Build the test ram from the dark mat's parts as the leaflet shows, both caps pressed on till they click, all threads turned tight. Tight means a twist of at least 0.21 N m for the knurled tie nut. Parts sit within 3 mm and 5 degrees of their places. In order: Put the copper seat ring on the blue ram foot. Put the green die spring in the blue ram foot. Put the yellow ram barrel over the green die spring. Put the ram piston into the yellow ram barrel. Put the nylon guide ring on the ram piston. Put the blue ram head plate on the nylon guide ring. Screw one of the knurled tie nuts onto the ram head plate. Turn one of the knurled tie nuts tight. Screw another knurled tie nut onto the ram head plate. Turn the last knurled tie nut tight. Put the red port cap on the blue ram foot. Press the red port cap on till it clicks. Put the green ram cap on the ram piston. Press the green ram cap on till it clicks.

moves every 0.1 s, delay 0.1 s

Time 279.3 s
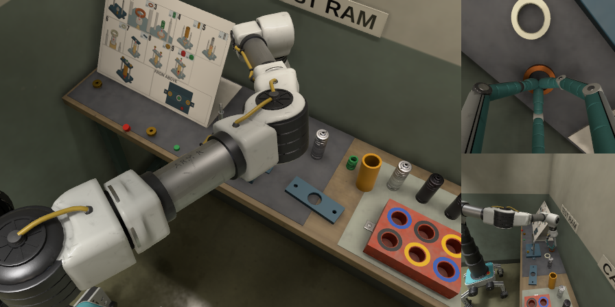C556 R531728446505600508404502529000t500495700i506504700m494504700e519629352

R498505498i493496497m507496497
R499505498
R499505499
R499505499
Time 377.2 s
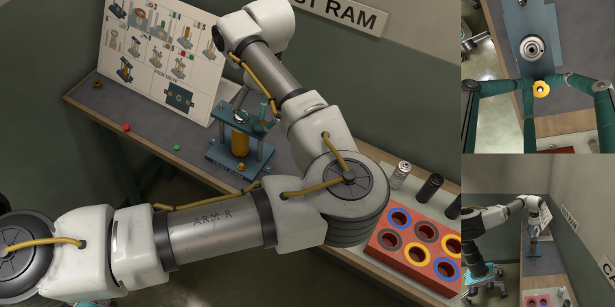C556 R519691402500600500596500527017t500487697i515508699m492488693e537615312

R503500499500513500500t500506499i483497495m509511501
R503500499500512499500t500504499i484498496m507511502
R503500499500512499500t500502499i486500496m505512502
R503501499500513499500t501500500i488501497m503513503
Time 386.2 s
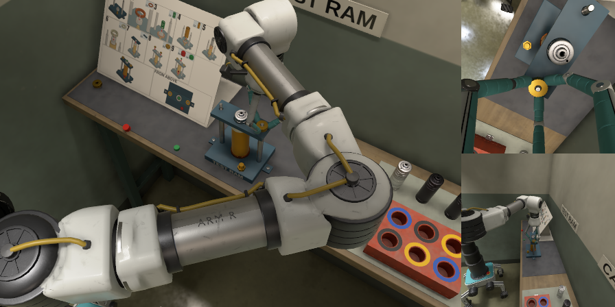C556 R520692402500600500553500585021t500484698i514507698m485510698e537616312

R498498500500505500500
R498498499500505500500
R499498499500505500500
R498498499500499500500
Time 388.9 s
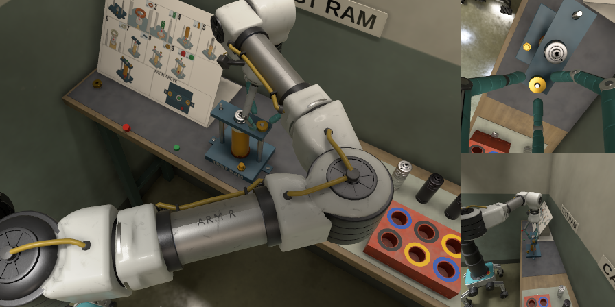C556 R518685403500600500555500584041t500473699i523514699m477513699e537614313

R454487527500479499500e490491534
R450502529500478500500e488494538
R450510529500477500500
R450515529501477500500
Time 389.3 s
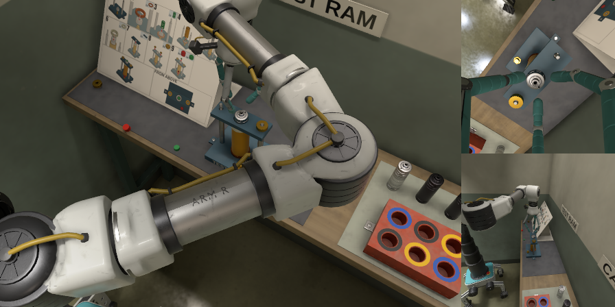C556 R504681412501600500534500594041t500473699i523514699m477513699e533610324

R450517528502477499500
R449518529502477500500
R449518529501477500500e480504539
R449518529501477500500
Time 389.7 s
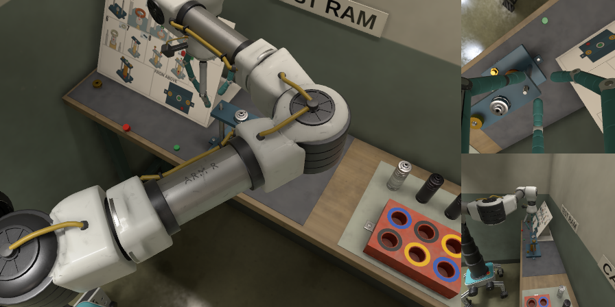C556 R487687422501600502508498600041t500473699i523514699m477513699e528612337

R450517529501477500500
R449517529502477500500
R450517529502476500500
R450518529502476500500
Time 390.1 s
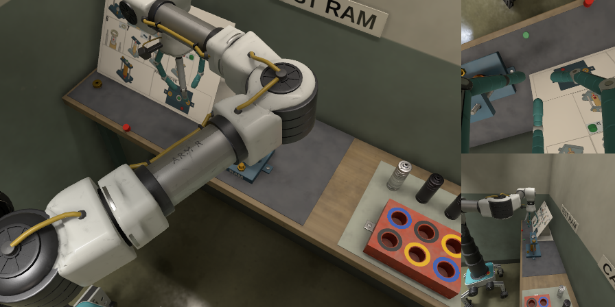C556 R471693432501600503482498598041t500473699i523514699m477513699e520613351

R450518529502477500500e469509536
R450518529502477500500
R449518529502477500500
R449518529501477500500
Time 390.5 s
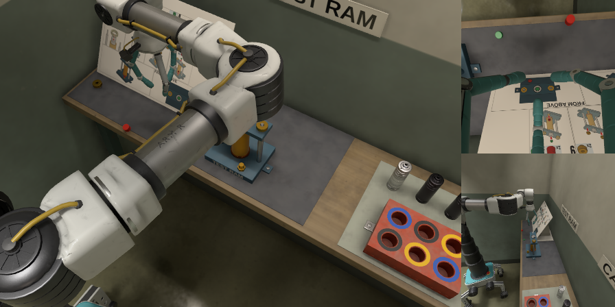C556 R454699442500600504456496590041t500473699i523514699m477513699e509616363

R449517529501477500500
R450518529501477500500
R450517529502477501500e457513528
R451518529502477501500e455513526
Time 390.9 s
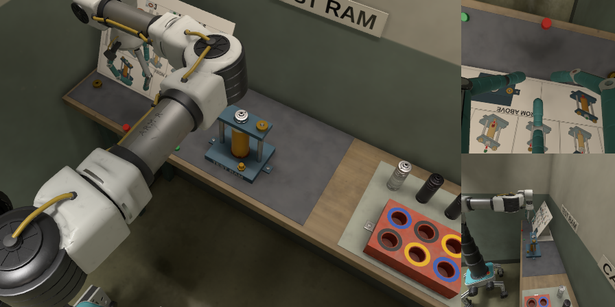C556 R438706452498600504434496575041t500473699i523514699m477513699e495621374

R451517529502477501500e452513525
R450518529502477501500e449515523
R450518529502477500500
R450518530502477500500
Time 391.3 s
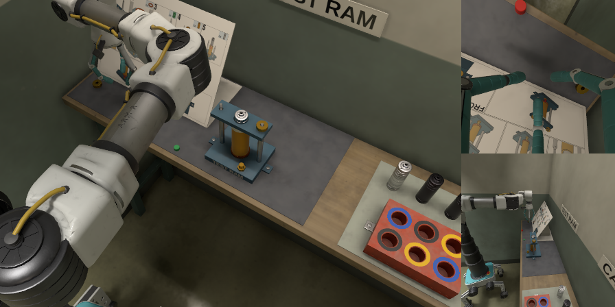C556 R421712461496600505416494555041t500473699i523514699m477513699e479625383

R450518529502477501500
R453519527501478501500
R459519524501481501500
R471518516501486500500
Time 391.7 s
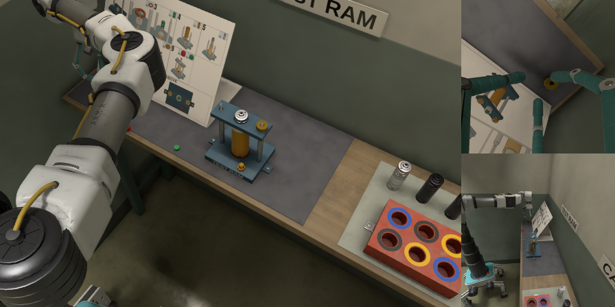C556 R405718471493600504405493531041t500473699i523514699m477513699e458631388

R482516509
R492511504
R497506501501499500500
R499501499
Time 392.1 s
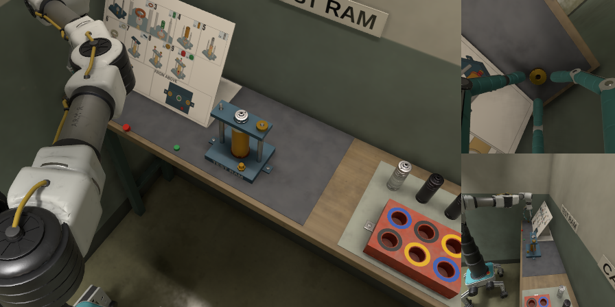C556 R399724475493600504403492522041t500473699i523514699m477513699e444636389

hold
hold
hold
hold
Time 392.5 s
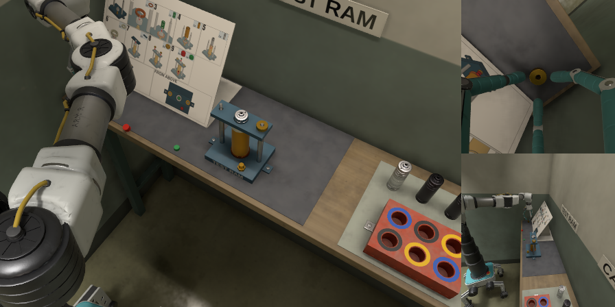C556 R399724475493600504403492522041t500473699i523514699m477513699e444636389

hold
R500499498
hold
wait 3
R499505497
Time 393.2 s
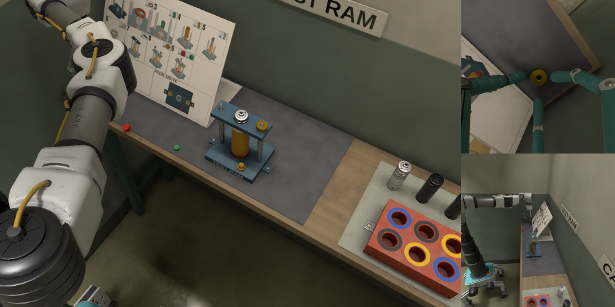C556 R400724475493600504403492522041t500473699i523514699m477513699e444636389

R498512495
R498516495
R498515497t500502500i498499500m502499500e493507498
R499511498t500504500i496498500m506496500e492504499
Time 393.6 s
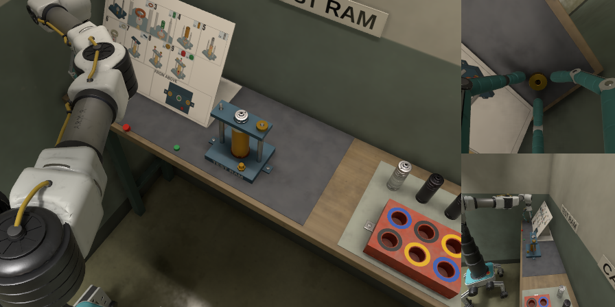C556 R399728474493600504403492522041t500473699i523514699m477513699e444638389

R499507498t500504500m503498500
Rt500504500i496498500m503498500
Rt500504500i496498500m504498500
Rt500504500i496498500
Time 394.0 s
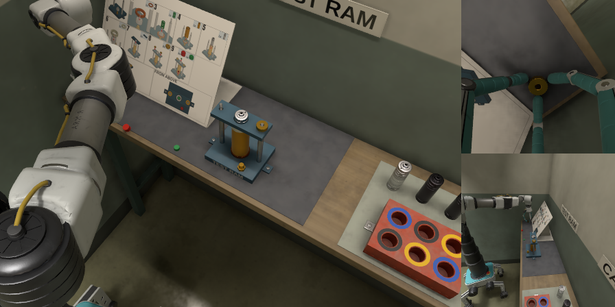C556 R399731474493600504403492522031t500478699i519511699m481511699e443639388

R499499499t500502500m502499500
Rt500506499i493495498m507496498
Rt500509497i489493496m511494496
Ri489493496
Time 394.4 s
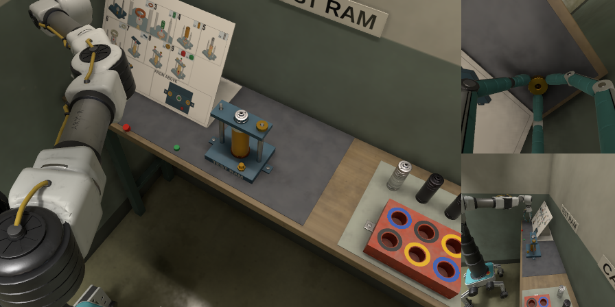C556 R399731474493600504403492522024t500481699i516509699m484509699e443639388

R501494497500499500500t500509497i488493496m511494496
R504486495500497500500t500506498i490495497m509495497
R512478491500493500500
R521475485500487500500
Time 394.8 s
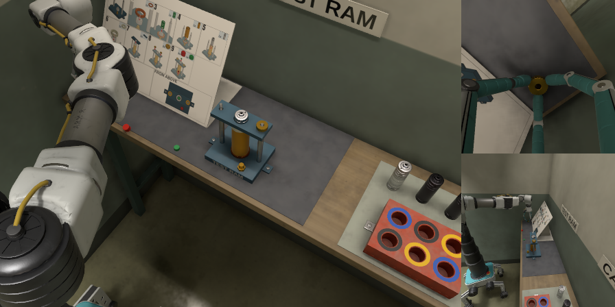C556 R400729473493600504402492520023t500482699i515509699m485509699e445638388

R531475481500481500500i491494497
R536477477500478500500
R537479476500477500500e551486491
R537480476500477500500e547485490
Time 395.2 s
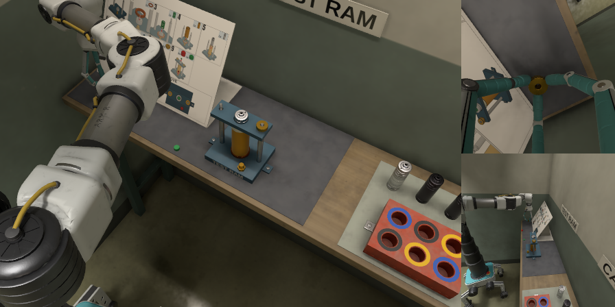C556 R410721467492600503400492500023t500482698i515509699m485509699e461634387

R537481476499477500500
R537481476499477500500
R537481476499477500500
R536481477499477500500
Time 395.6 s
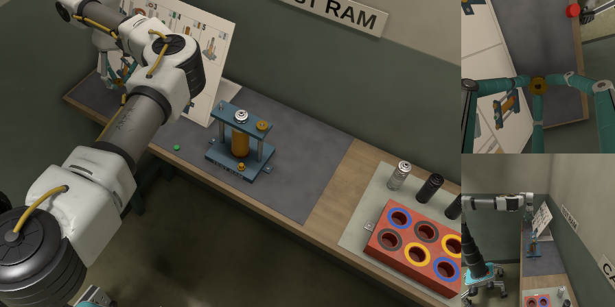C556 R423715460492600501404492473023t500482698i515509699m485509699e477629383

R536481477499477500500
R536481477499477500500e533489482
R536482476500477500500e533488481
R537481476500477500500
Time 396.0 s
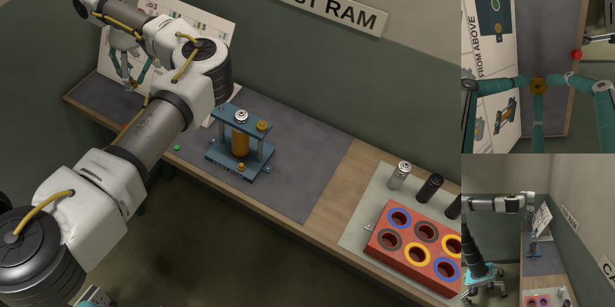C556 R435709452491600498414492449023t500482698i515509699m485509699e490626377

R536481476500477500500
R536481476499477500500
R536482477499477499500
R536481477499477499500
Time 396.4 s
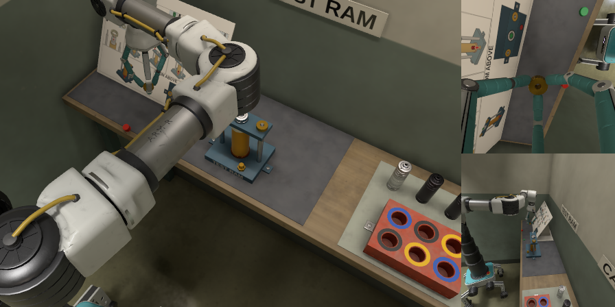C556 R448703445492600496431492428023t500482698i515509699m485509699e501622370

R536481477500477499500e526490476
R536481476500477500500e525491476
R536482476500477500500t500506499i490495497e525490474
R536481476499477500500
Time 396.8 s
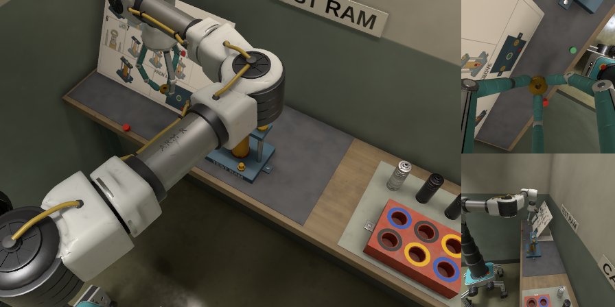C556 R461698437494600495452492413023t500482699i515509699m485509699e510619362

R536481477499477500500
R536481476499477500500
R536481477500477500500
R536481476500477499500
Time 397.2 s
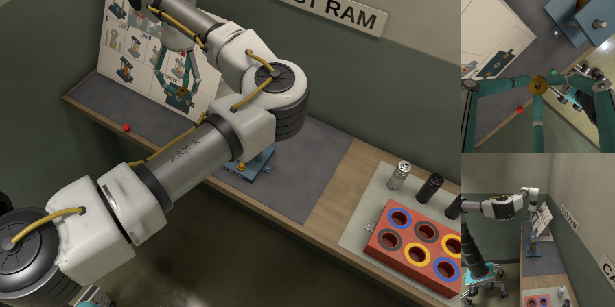C556 R473692430495600493477492403023t500482699i515509699m485509699e518616354

R536482477500477499500e518492472
R536482476499477499500
R535484478499478500500
R531485479499480500500
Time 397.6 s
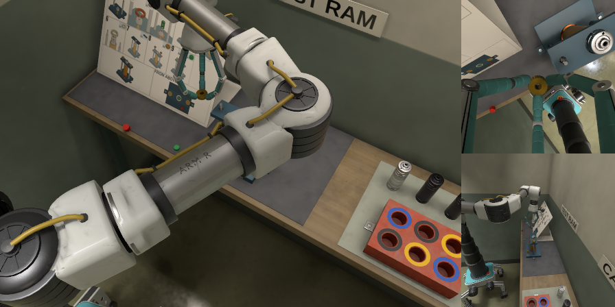C556 R486686422498600492503492400023t500482699i515509699m485508699e524614345

R525491483500484500500
R517498488500489500500
R509503493
R502503497499497499500
